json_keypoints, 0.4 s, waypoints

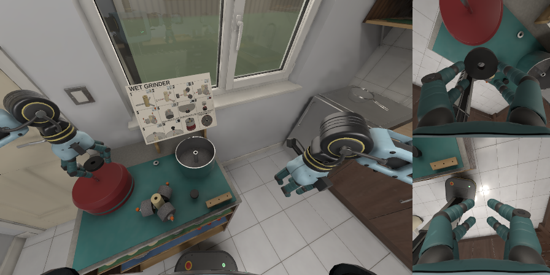R 306 -256 1140, 0 -1 -100, 18 -98 1, 21, tips 19 -19 131, 19 18 131, -19 18 131, -19 -18 131. L 383 365 1148, -1 -3 -100, 83 -56 0, 52, tips 19 34 131, 19 -35 131, -19 -31 131, -19 31 131. Base. Camera 133 -1 1542, 68 -1 -73, -1 -100 0
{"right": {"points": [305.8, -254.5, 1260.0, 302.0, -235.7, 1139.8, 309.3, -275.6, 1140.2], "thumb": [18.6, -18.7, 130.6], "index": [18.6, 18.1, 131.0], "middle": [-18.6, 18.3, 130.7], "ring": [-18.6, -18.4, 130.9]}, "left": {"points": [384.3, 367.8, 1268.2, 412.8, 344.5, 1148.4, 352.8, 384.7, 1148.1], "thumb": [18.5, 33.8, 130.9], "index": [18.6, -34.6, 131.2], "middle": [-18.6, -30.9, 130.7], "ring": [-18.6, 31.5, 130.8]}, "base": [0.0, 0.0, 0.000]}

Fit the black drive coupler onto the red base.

{"right": {"points": [305.4, -254.5, 1260.2, 301.8, -235.7, 1140.1, 309.1, -275.5, 1140.4], "thumb": [18.6, -19.4, 130.6], "index": [18.6, 18.3, 131.1], "middle": [-18.6, 18.6, 130.8]}, "left": {"points": [416.0, 455.9, 1272.0, 445.2, 452.7, 1152.1, 387.9, 453.6, 1151.9], "thumb": [18.5, 30.1, 130.4], "index": [18.6, -30.6, 131.2], "middle": [-18.6, -31.1, 130.8], "ring": [-18.6, 31.7, 130.8]}, "base": [0.1, -0.1, 0.000]}
